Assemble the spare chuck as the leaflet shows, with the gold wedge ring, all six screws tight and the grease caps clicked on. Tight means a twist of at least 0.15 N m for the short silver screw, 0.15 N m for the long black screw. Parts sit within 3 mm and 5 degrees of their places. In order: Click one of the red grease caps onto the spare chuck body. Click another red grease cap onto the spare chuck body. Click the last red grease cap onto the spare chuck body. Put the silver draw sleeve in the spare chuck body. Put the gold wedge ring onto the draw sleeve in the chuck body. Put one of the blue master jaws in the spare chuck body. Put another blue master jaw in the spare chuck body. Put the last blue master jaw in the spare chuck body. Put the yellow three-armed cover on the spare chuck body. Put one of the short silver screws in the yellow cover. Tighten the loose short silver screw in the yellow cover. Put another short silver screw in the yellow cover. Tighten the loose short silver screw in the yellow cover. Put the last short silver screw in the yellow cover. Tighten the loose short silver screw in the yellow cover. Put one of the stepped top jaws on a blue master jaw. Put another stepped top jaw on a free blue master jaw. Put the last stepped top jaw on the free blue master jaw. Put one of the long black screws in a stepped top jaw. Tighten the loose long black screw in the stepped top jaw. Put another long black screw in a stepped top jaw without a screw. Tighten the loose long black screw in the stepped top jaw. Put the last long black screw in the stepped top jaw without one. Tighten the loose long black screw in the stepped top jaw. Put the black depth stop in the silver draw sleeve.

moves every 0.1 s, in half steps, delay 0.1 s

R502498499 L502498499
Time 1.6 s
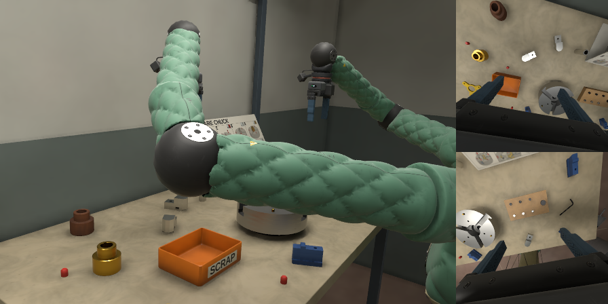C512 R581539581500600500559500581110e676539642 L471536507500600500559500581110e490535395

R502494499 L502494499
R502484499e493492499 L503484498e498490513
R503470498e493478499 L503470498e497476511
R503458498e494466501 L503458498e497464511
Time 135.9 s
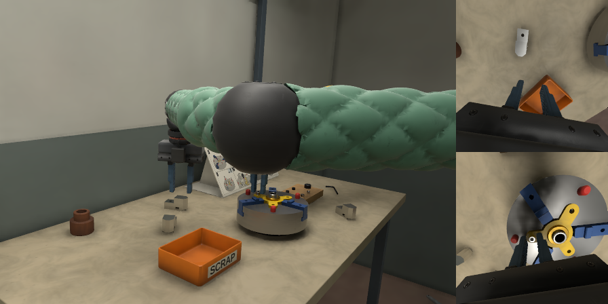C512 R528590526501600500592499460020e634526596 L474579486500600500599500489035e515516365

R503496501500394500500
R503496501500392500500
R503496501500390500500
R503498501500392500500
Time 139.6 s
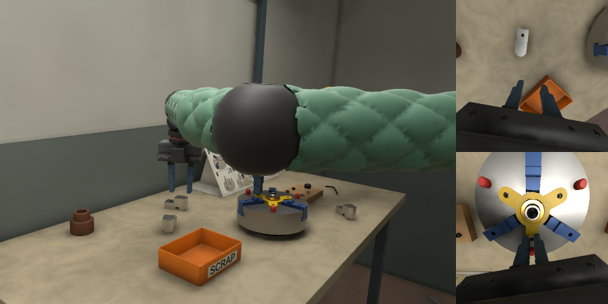C512 R528591526500600500453500412010e634528596 L474579486500600500599500489035e515516365

R504496500500608500500
R504496500500606500500
R504496500500608500500
R504496500500610500500
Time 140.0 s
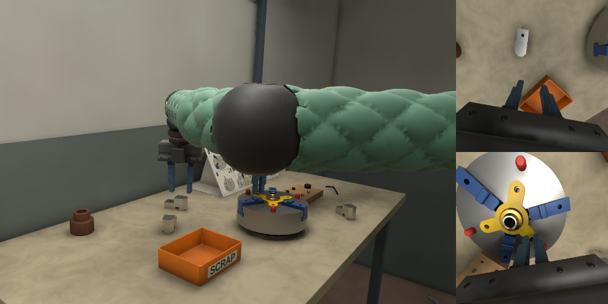C512 R528591526499600500404499473010e634531596 L474579486500600500599500489035e515516365

R504496500500608500500
R504496500500606500500e492516491
R503496498500586500515
R503496498498546501510
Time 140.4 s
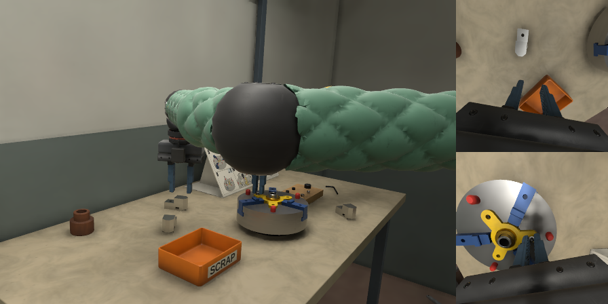C512 R528591526500600501414499550010e634533596 L474579486500600500599500489035e515516365

hold
R503498501500502500500
R501498502500478500500
R501498502500434500500
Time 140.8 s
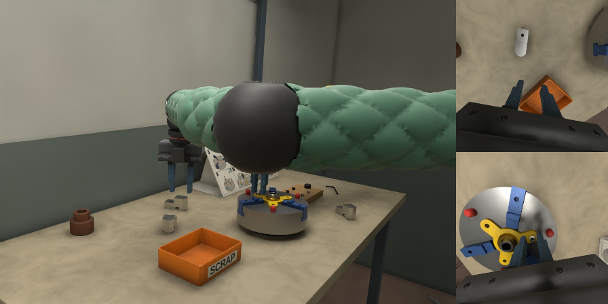C512 R528591526500600500419500559020e634534596 L474579486500600500599500489035e515516365

R503496501500402500500
R504496500500392500500
R504496500500392500500
R504496500500394500500
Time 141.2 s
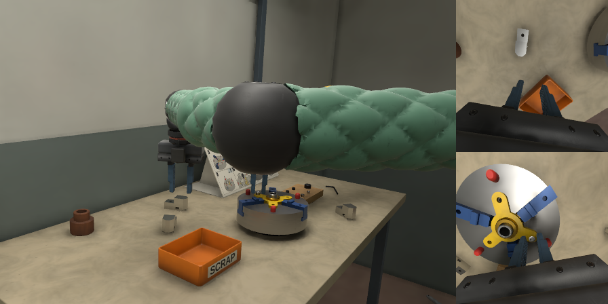C512 R528591526500600500400500492020e634532596 L474579486500600500599500489035e515516365

R502496499500394500500e489490493
R502498499500394500500
R503496501500392500500
R504498500498394501500
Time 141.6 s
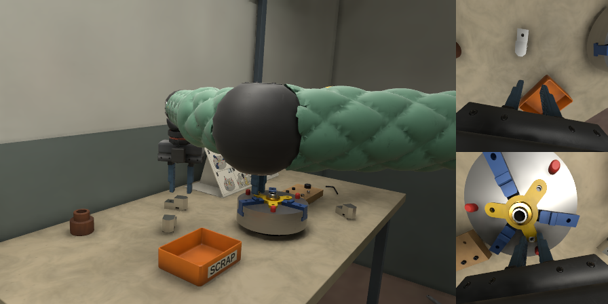C512 R528591526500600500436500423020e634529596 L474579486500600500599500489035e515516365

R503496501498394501500
R503496501500394500500
R503496501500394500500
R503498501500392500500
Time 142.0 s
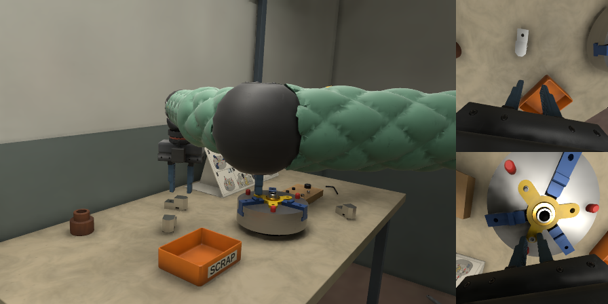C512 R528591526500600500511500401020e634528596 L474579486500600500599500489035e515516365

R503496501500394500500
R503496498498394501500
R503496501498392501500e492496493
R503496501500394500500
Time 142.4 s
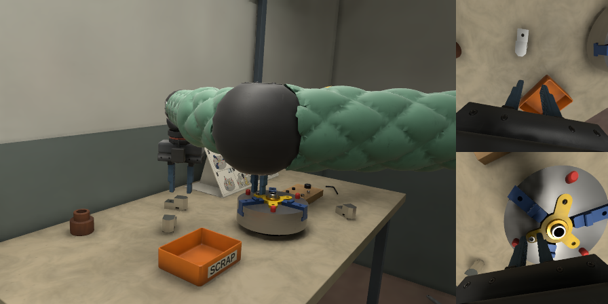C512 R528591526501600499579499438020e634527596 L474579486500600500599500489035e515516365

R503496501500394500500
R504498500500392500500
R503496501498394501500
R503496501500392500500
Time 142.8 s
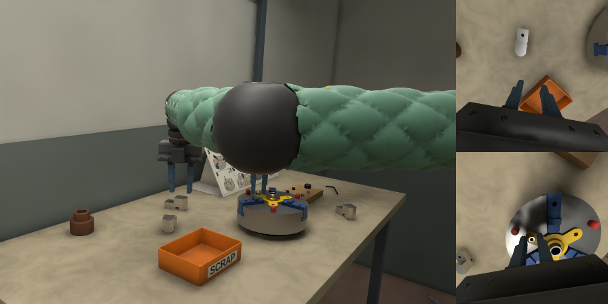C512 R528591526501600500599499514020e633525596 L474579486500600500599500489035e515516365

R503498501500390500500
R503498498500414500480
R504496500500456500500
R503496501
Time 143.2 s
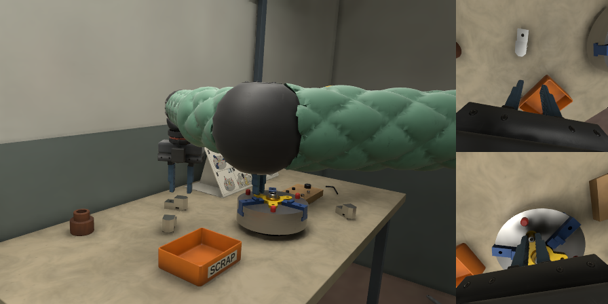C512 R528591526500600500568499573012e633524596 L474579486500600500599500489035e515516365

hold
R503496501500526500500
R503496501500568500500
R503496501500598500500
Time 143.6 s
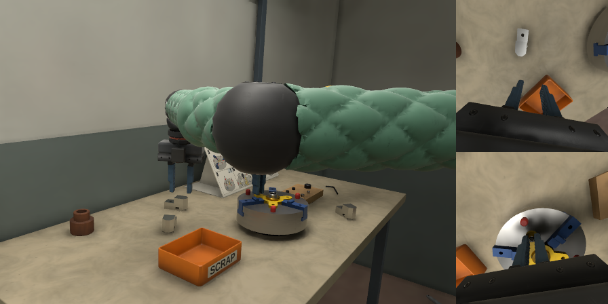C512 R528591526501600500576499565011e633524596 L474579486500600500599500489035e515516365

R503496501500610500500e491510492
R503496501500608500500
R503496501500608500500
R503496501500610500500
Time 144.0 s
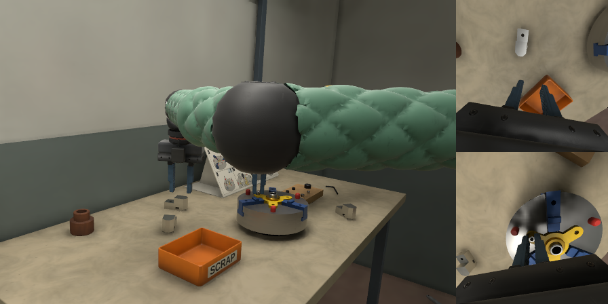C512 R528591526501600499599499489011e633525596 L474579486500600500599500489035e515516365

R504496500502610499500
R504496500502608499500
R504496500500608500500
R504496500500608500500
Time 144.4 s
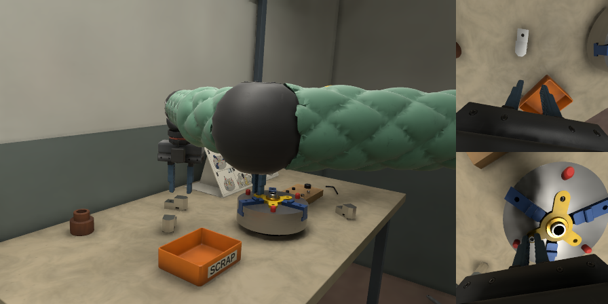C512 R528591526500600500559500419011e634527596 L474579486500600500599500489035e515516365

R504496500500608500500e491510492
R504496500500610500500
R503496501500608500500
R503496501500610500500
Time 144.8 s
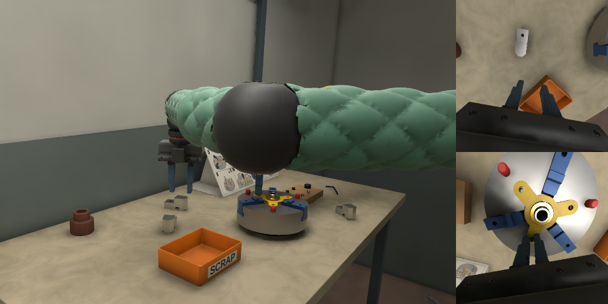C512 R528591526500600500482500402010e634528596 L474579486500600500599500489035e515516365

R503496501500610500500
R503496501500612500500
R503496501500610500500
R503496501500610500500
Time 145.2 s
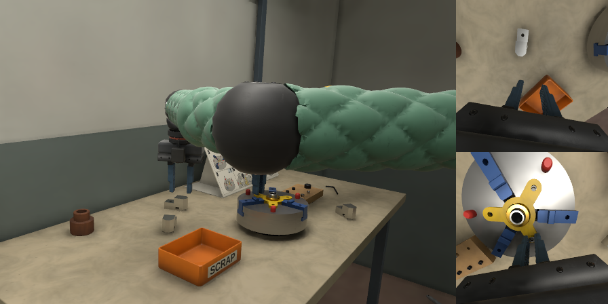C512 R528591526500600500416500446012e634530596 L474579486500600500599500489035e515516365

R503496501500610500500e493514492
R503496501500586500500
R504496500500542500500
hold
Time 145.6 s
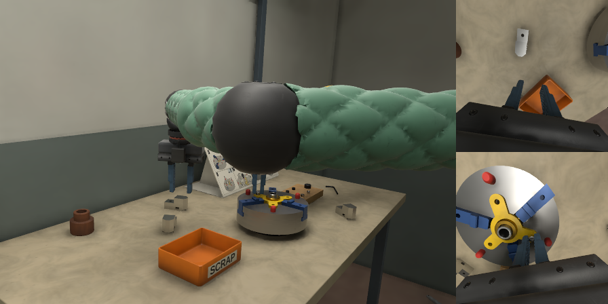C512 R528591526500600500401500510011e634532596 L474579486500600500599500489035e515516365

hold
R504496500500530500500
R504496500500560500500
R504496500500570500500
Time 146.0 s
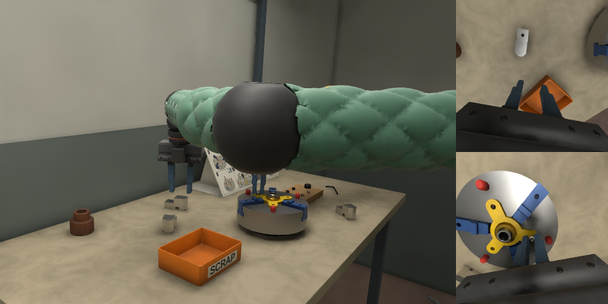C512 R528591526500600500403500526012e634532596 L474579486500600500599500489035e515516365

R504496500500566500500
R504496500500542500500
hold
hold
